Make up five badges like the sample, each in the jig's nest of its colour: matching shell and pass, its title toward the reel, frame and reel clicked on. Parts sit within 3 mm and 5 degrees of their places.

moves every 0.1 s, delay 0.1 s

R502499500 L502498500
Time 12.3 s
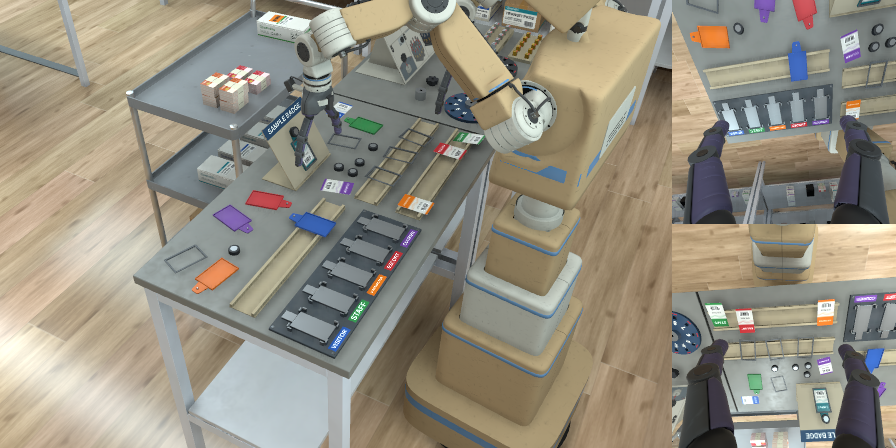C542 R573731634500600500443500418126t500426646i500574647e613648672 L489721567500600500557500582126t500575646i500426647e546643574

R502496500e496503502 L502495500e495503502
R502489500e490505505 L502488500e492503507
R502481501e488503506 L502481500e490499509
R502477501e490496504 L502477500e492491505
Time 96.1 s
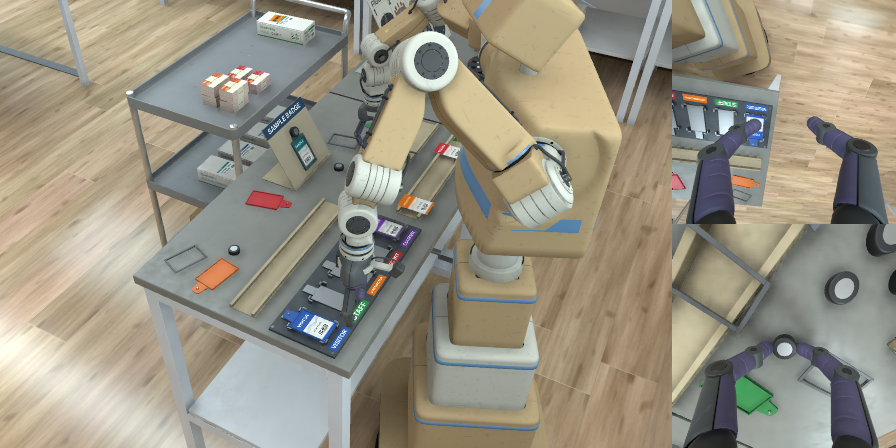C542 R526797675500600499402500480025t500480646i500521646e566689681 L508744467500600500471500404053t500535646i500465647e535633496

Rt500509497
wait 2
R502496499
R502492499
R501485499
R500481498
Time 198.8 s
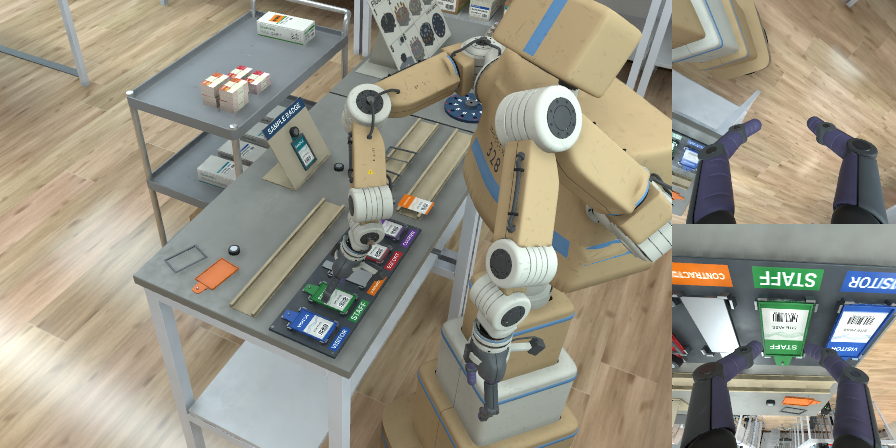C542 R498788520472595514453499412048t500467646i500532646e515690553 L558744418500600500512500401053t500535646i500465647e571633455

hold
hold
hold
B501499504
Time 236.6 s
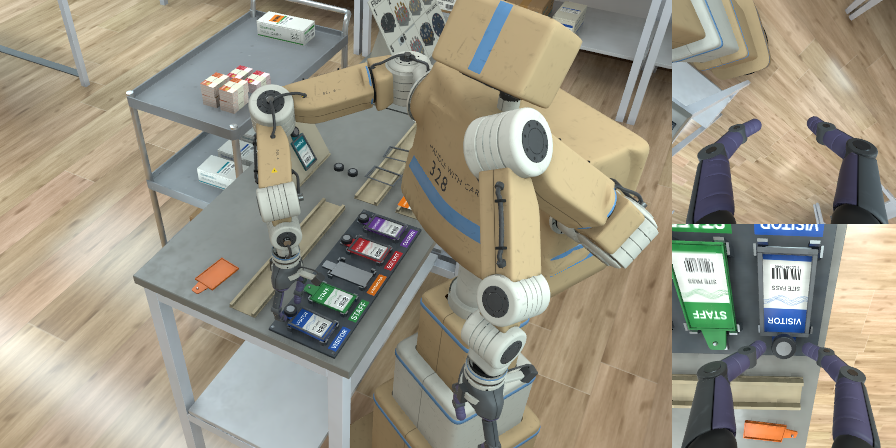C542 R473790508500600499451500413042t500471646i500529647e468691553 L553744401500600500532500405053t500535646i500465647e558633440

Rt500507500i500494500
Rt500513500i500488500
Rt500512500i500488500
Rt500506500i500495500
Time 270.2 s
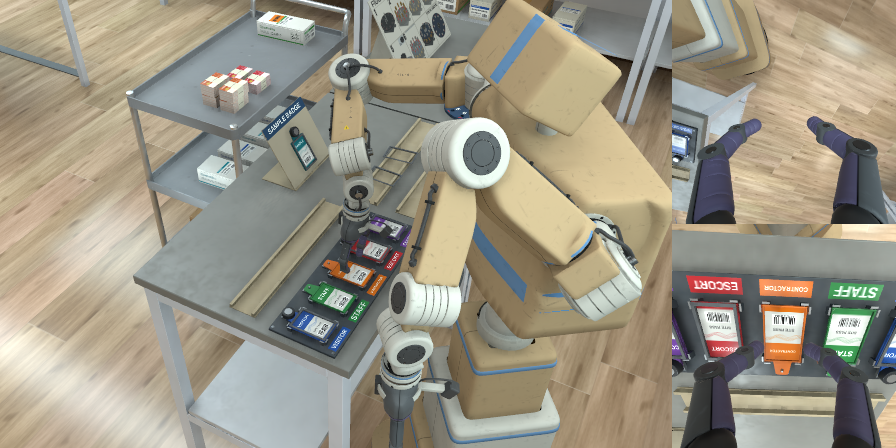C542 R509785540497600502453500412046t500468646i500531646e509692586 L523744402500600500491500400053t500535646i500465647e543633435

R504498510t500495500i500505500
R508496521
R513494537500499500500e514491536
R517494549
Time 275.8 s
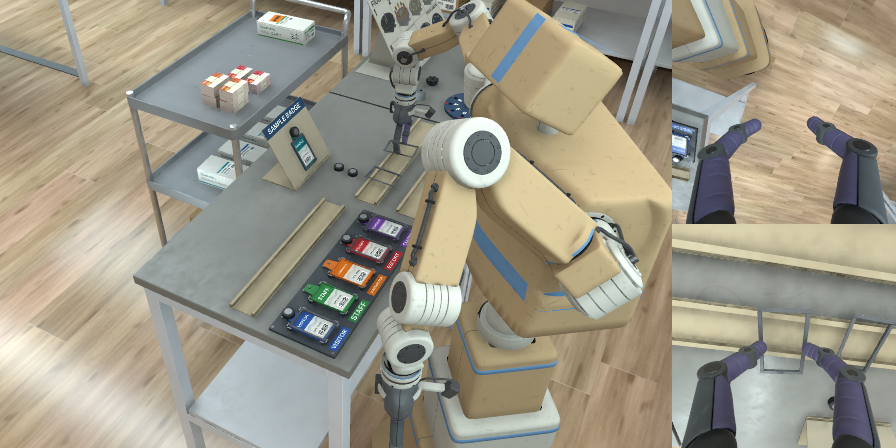C542 R546787662500600500461500408040t500472646i500529647e582684636 L523744402500600500491500400053t500535646i500465647e543633435

hold
R498495489
R494492478
R489490463500501500500e508503499
R485490451
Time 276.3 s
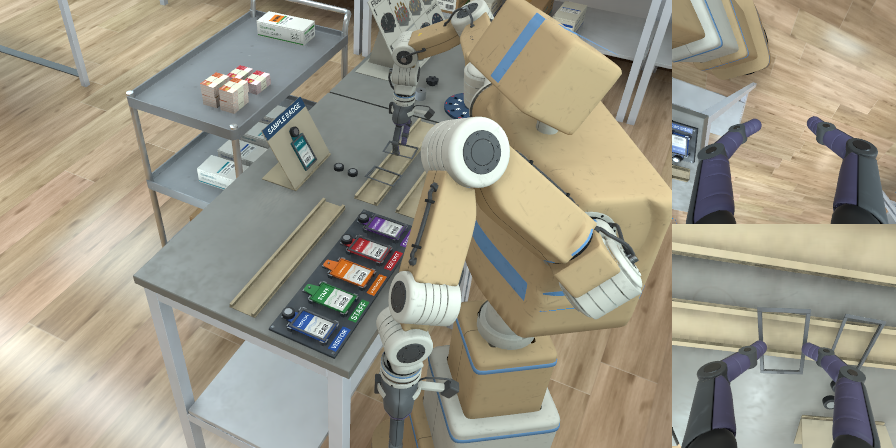C542 R544786656500600500460500408040t500472646i500529647e585684636 L523744402500600500491500400053t500535646i500465647e543633435

R482492442500501500500
R481494437
R480497435499501500500
R481498437499502500500
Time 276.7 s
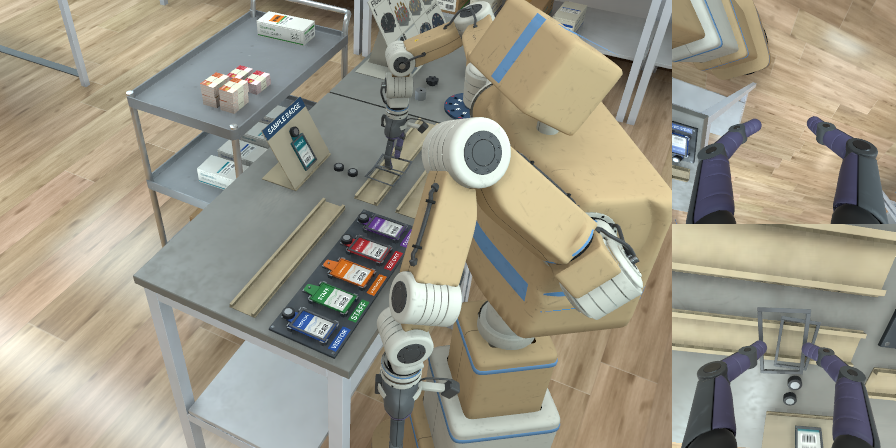C542 R537783635500600501459501409040t500472646i500529647e583684636 L523744402500600500491500400053t500535646i500465647e543633435

R481499436499502500500
R481499435
R481499434499501500500
R480498435499502500500e435503483
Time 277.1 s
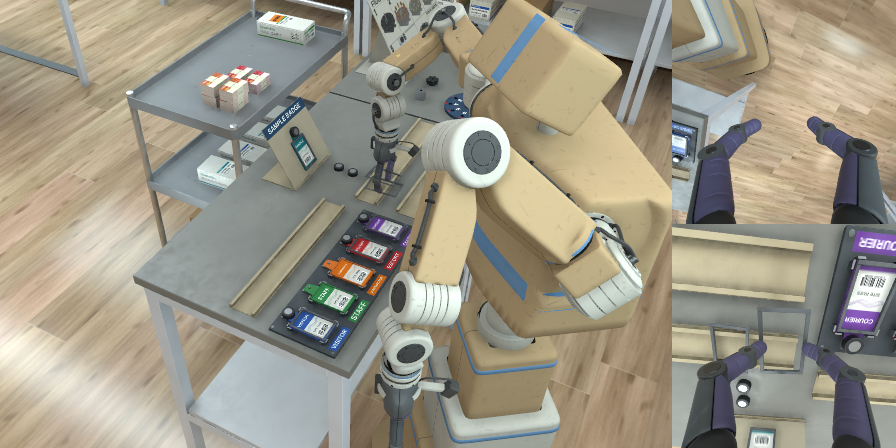C542 R529783609500600501457501410040t500472646i500529647e566685636 L523744402500600500491500400053t500535646i500465647e543633435

R480498435499502500500e431503473
R481498438499502500500e434501466
R482499436499502500500
R481498436
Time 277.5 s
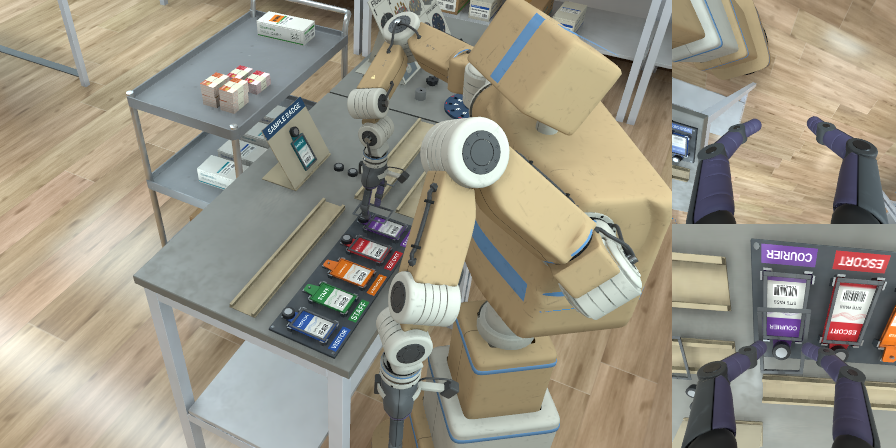C542 R521783582500600501455500411040t500472646i500529647e538686625 L522744402500600500491500400053t500535646i500465647e543633435

R481499435499501501500
R481500436499502501500
R483504441
R485508449500501500500e474507449
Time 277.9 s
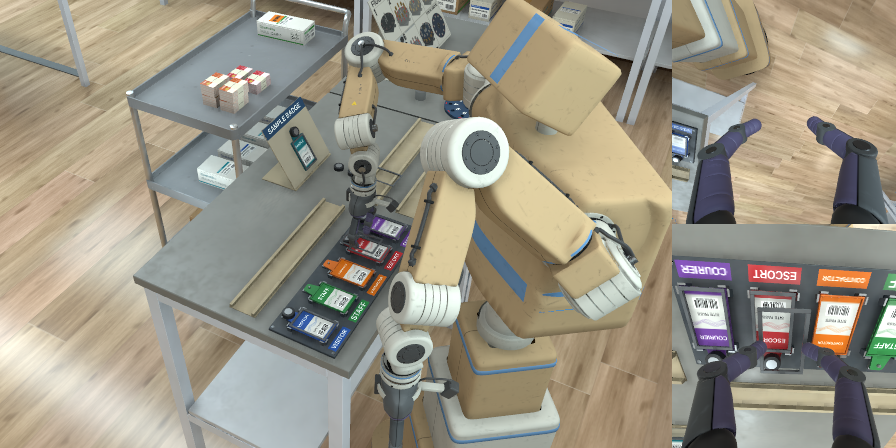C542 R513784556499600500453500412040t500472646i500529647e517689603 L522744402500600500491500400053t500535646i500465647e543633436

R490513466
R495513482
R499509494
hold
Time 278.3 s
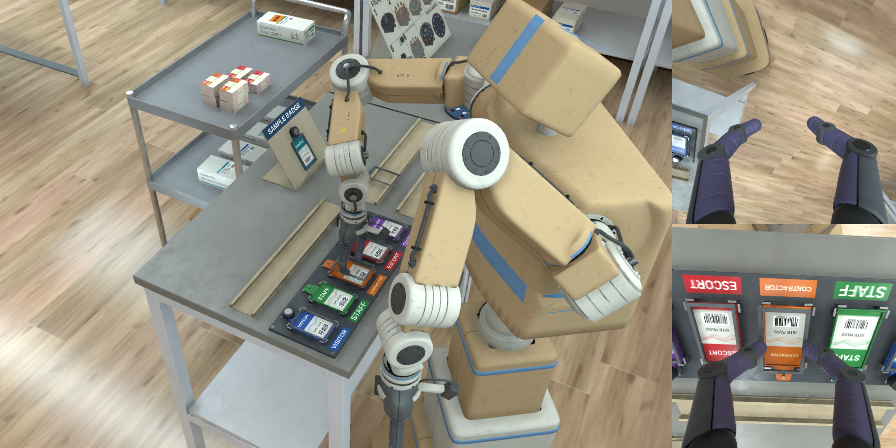C542 R509789541500600501452500412040t500472646i500529647e509693587 L522744402500600500491500400053t500535646i500465647e543633436

hold
hold
R501498500500500501500
hold
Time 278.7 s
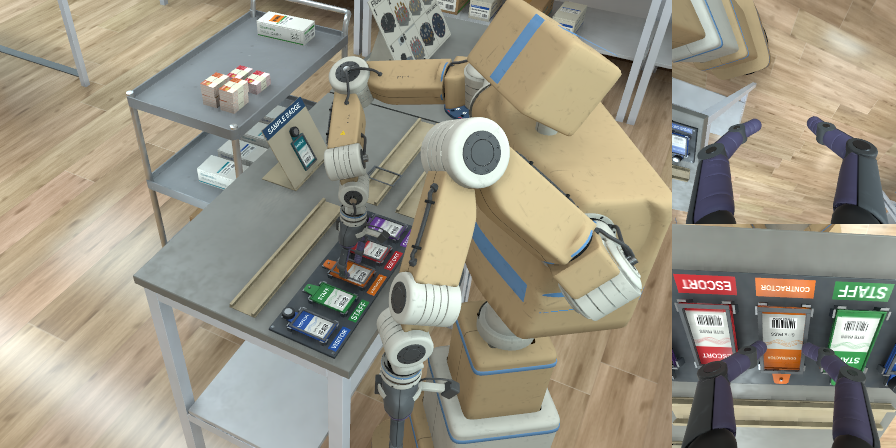C542 R508790540499600500453500412040t500472646i500529647e510694586 L523744402500600500491500400053t500535646i500465647e543633436

hold
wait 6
R501499501
hold
hold
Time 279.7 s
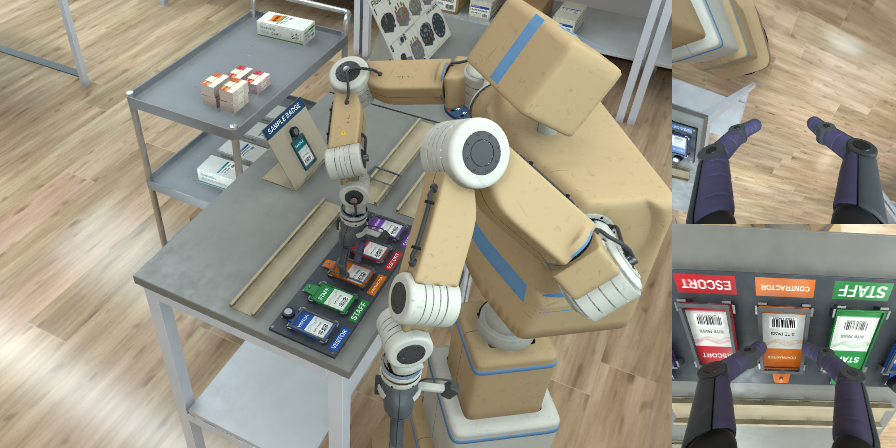C542 R508790541499600500453499412040t500472646i500529647e510693587 L523744402500600500491500400053t500535646i500465647e543633436

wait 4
R501503499
R501506499
R501507499
R501507500
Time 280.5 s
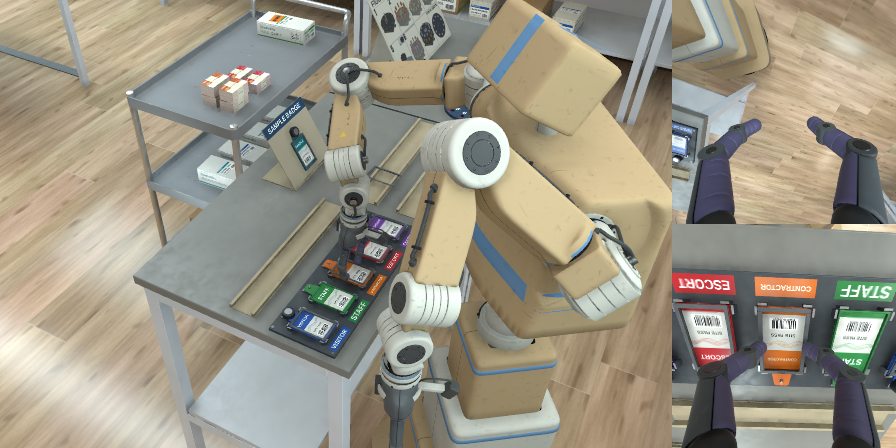C542 R508791541499600500453500412040t500472646i500529647e510695586 L523744402500600500491500400053t500535646i500465647e543633436

R501510500
R502511500
R502505501
R502500501
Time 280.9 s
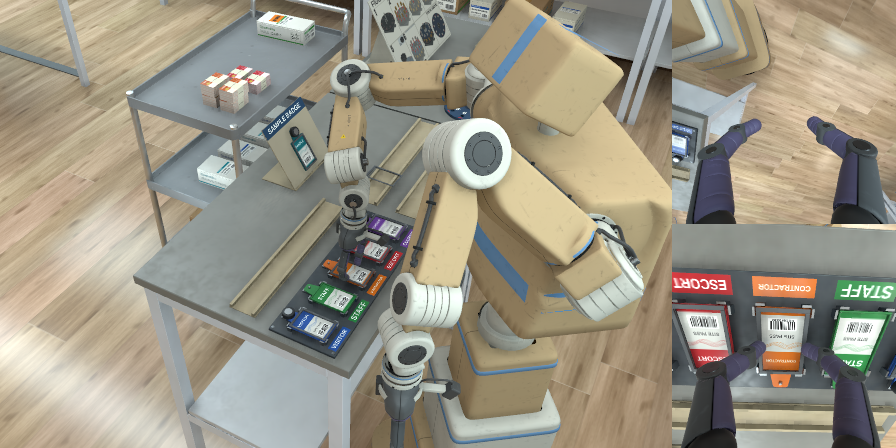C542 R508792540498600500453499412041t500470646i500528646e510695586 L523744402500600500491500400053t500535646i500465647e543633436

R502497501
R502494501
R502494500500500500500
hold
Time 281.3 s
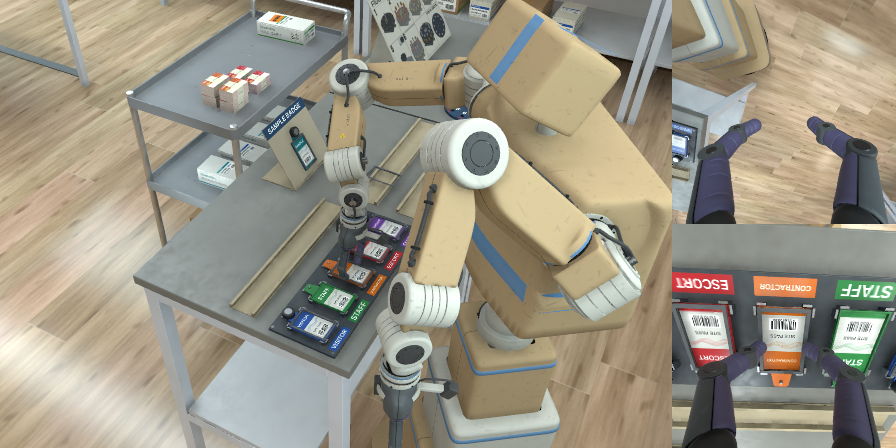C542 R508791541499600500453499412040t500472646i500529647e510695587 L522744402500600500491500400053t500535646i500465647e543633436

hold
hold
hold
R501500500t500513496i500479494
R501502500t500505498i500490497
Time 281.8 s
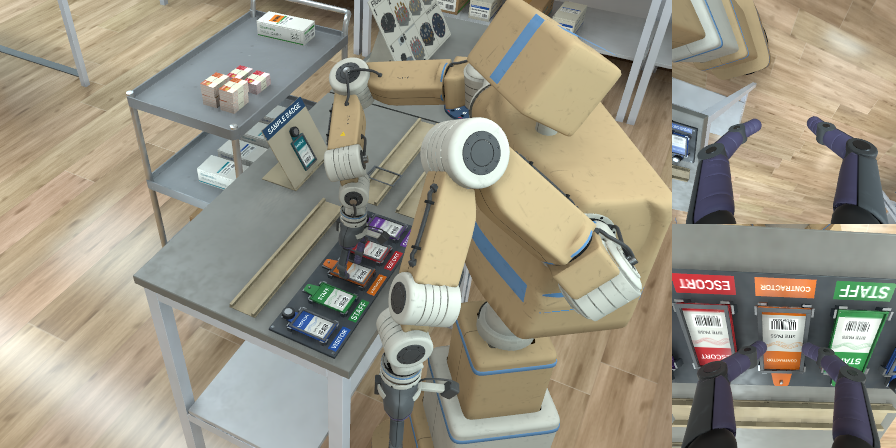C542 R508791541499600500452500412040t500472646i500529647e510694587 L523744402500600500491500400053t500535646i500465647e543633436

Rt500495500i500503500
Rt500492500i500507500
Rt500491500i500509500
Rt500495500i500506500
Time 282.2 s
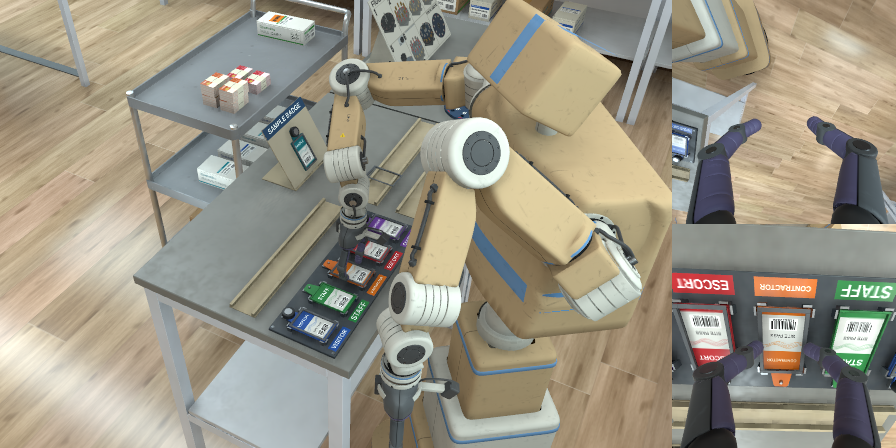C542 R508791541499600500452500412050t500466646i500532646e510695586 L523744402500600500491500400053t500535646i500465647e543633436

R501497500t500499500
R501495500
R501490500
R501487500
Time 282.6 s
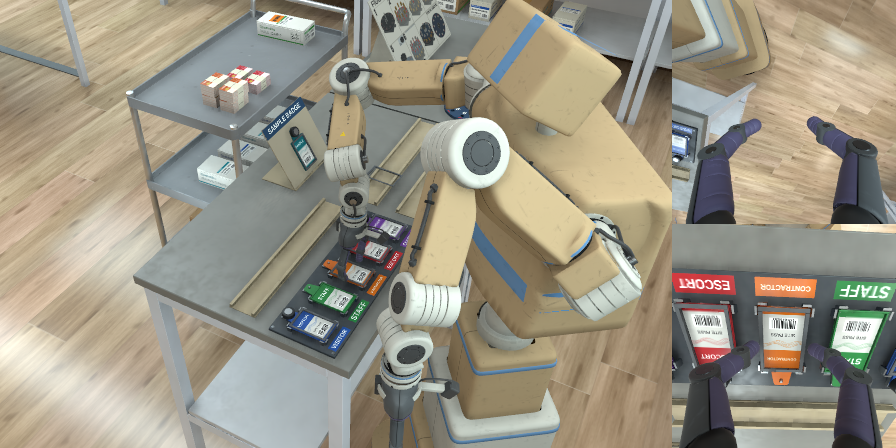C542 R508790541499600500453500412056t500463646i500536646e510694587 L523744402500600500491500400053t500535646i500465647e543633436

R501486499
R501488499
R501492500
hold
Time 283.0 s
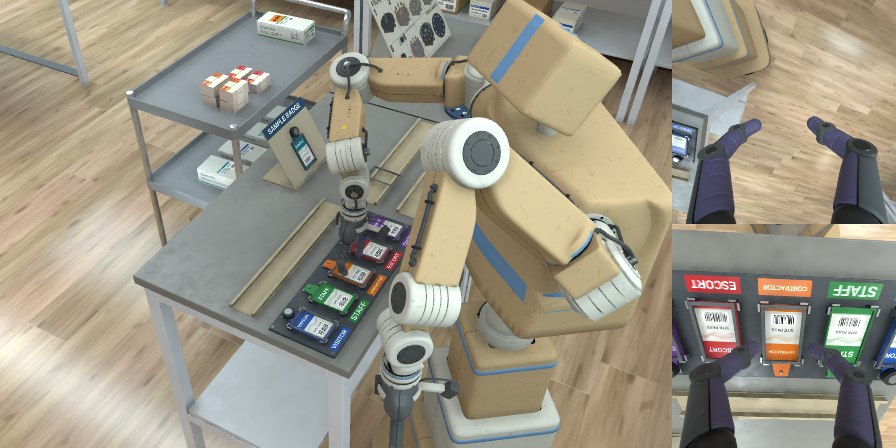C542 R508786540499600500452499412056t500463646i500536646e510692587 L523744402500600500491500400053t500535646i500465647e543633436

hold
hold
R502497509500502500500t500505500i500495500
R502496520500504500500
R503495534500507500500t500505500i500495500e513493531
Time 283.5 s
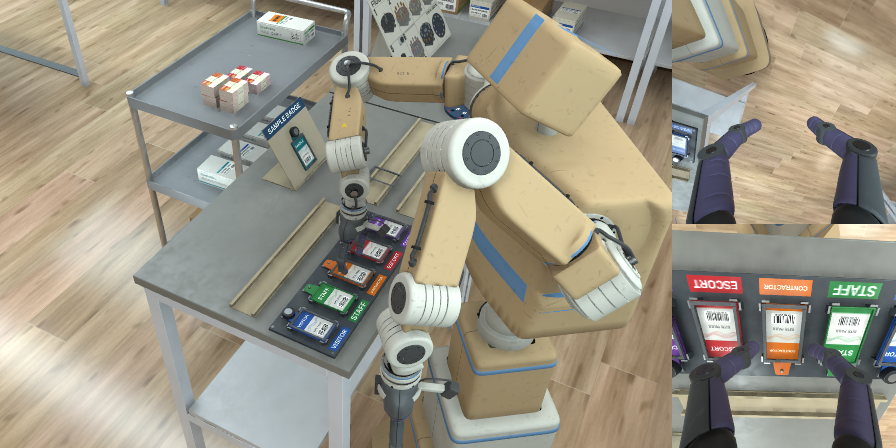C542 R508785542499600500452500413054t500465646i500535646e510691589 L523744402500600500491500400053t500535646i500465647e543633436

R503495545500509500500t500501500i500499500e520492540
R503495555500510500500t500505499i500493499e529493548
R503497559500511499500t500502500i500497500e535495548
R504498562500512499500t500505499i500492498e540495546
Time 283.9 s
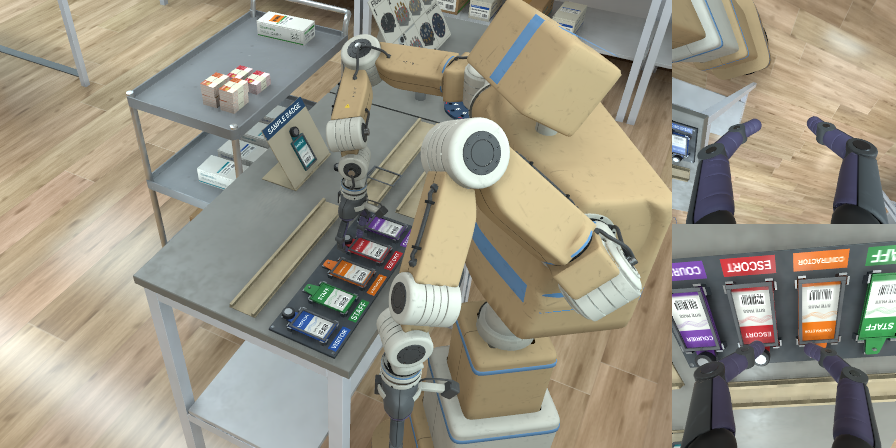C542 R509783559499600500442499419044t500469646i500531646e518688605 L523744402500600500491500400053t500535646i500465647e543633436

R503498561500512500500t500499501i500501501e541495539
R503498562501512500500i500502501e542494535
R503498562501512500500
R504499561501512500500
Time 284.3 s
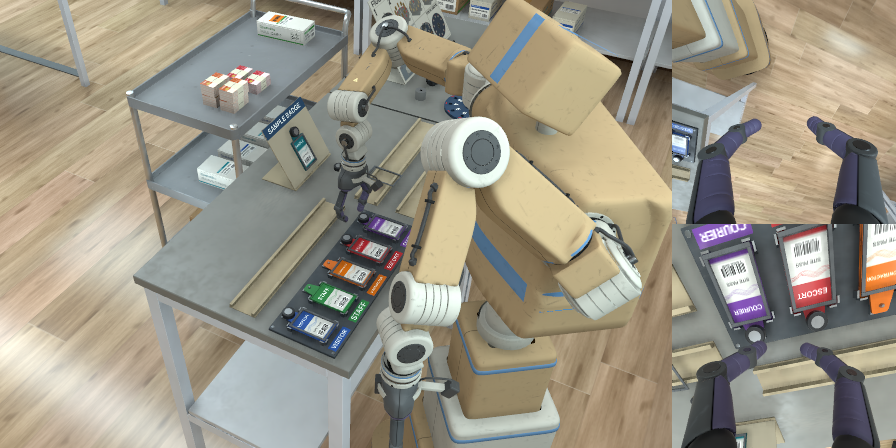C542 R509783585500600500429499430040t500471646i500528646e536686623 L523744402500600500491500400053t500535646i500465647e543633435

R504499560501512500500
R503499561501512500500
R503498561501511500500
R503499560501511500500
